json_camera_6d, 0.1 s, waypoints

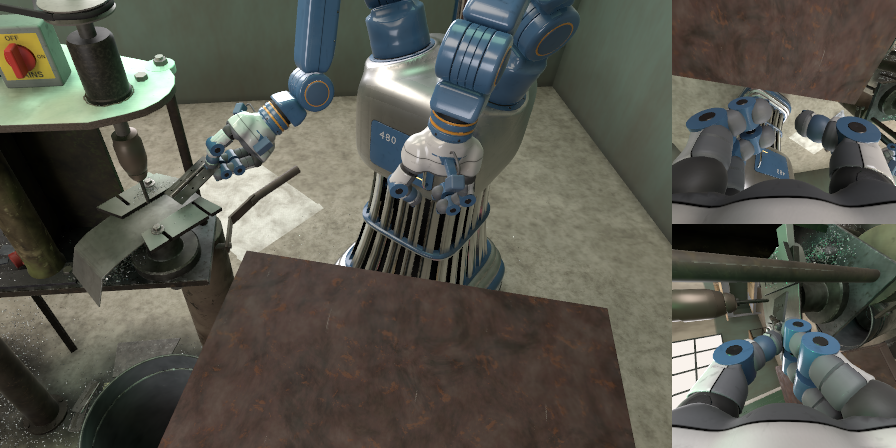R -215 -111 927, -78 63 4, 40 45 79, 0, tips 0 -11 115, 15 6 119, -15 6 119. L 134 -38 737, -12 72 69, -99 -4 -13, 19, tips 0 21 108, 15 -20 109, -15 -20 109. Camera 771, 0 -71 -71
{"right": {"position": [-0.215, -0.111, 0.927], "rotation": [-0.478, -0.635, 0.607, 0.404, 0.454, 0.794], "gripper": 0.000, "thumb": [0.000, -0.011, 0.115], "index": [0.015, 0.006, 0.119], "middle": [-0.015, 0.006, 0.119]}, "left": {"position": [0.134, -0.038, 0.737], "rotation": [0.066, 0.696, -0.715, -0.991, -0.038, -0.128], "gripper": 0.019, "thumb": [0.000, 0.021, 0.108], "index": [0.015, -0.020, 0.109], "middle": [-0.015, -0.020, 0.109]}}

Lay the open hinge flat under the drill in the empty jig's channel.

{"right": {"position": [-0.230, -0.098, 0.932], "rotation": [-0.463, -0.514, 0.722, 0.441, 0.573, 0.691], "gripper": 0.000, "thumb": [0.000, 0.006, 0.102], "index": [0.015, -0.007, 0.111], "middle": [-0.016, -0.006, 0.111]}, "left": {"position": [0.134, -0.039, 0.737], "rotation": [0.066, 0.696, -0.715, -0.991, -0.037, -0.128], "gripper": 0.019, "thumb": [0.000, 0.023, 0.107], "index": [0.015, -0.020, 0.109], "middle": [-0.015, -0.020, 0.109]}}
